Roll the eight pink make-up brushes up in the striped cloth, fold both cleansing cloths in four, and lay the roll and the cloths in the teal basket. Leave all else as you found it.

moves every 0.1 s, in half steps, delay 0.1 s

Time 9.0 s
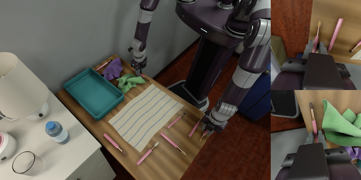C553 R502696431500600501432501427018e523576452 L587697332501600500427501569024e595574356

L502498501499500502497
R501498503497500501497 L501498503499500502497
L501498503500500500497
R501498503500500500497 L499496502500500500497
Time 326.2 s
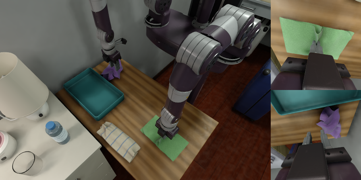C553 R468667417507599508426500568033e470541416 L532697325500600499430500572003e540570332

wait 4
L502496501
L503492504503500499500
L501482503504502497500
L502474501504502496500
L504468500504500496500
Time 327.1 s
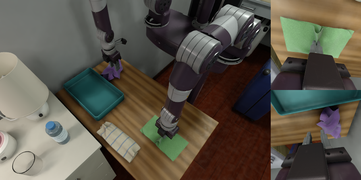C553 R467667417507599508426500568033e470541416 L532694325501600501431500572003e540567333

L505468498504500497500
L504468497503500499500
L506470496
L506470496501500498500
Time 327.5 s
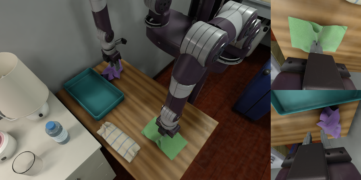C553 R468667417507599508426500568033e470541416 L533687324503600503431500572003e542561333

L506472496
L505478498501500498500
L504484497
hold
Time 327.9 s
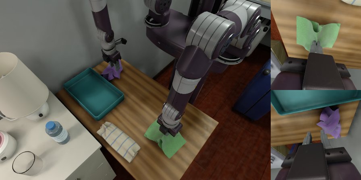C553 R468667417507599508426500568033e470541416 L534682324504600504431500572003e544557334

L502496501
hold
hold
L505492498
L511484492
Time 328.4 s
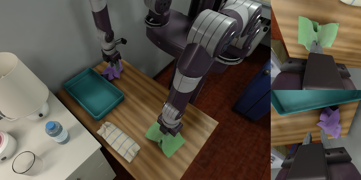C553 R468667417507599508426500568033e470541416 L534682323504600504431500572003e544556334

L516474486
L521468481
L522464479
L522462479
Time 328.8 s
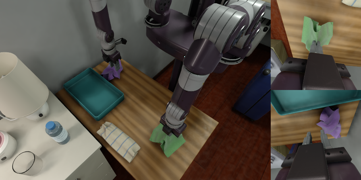C553 R468667417507599508426500568033e470541416 L537676320503600504431500572003e549550333

L525464477
L527470473
L530476472
L532482471500500500500
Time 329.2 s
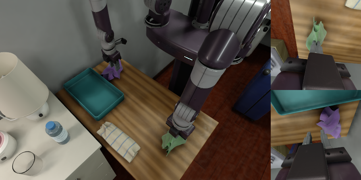C553 R468667417507599508426500568033e470541416 L542669314504600504431500572003e555545331

L535484471
L533484470
L533484470
L533486470
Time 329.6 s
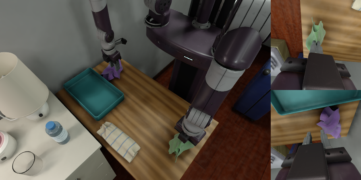C553 R468667417507599508426500568033e470541416 L550666308503600504431499572003e562543328

L525488477
L517492484
L508494493
L503498499500500500500
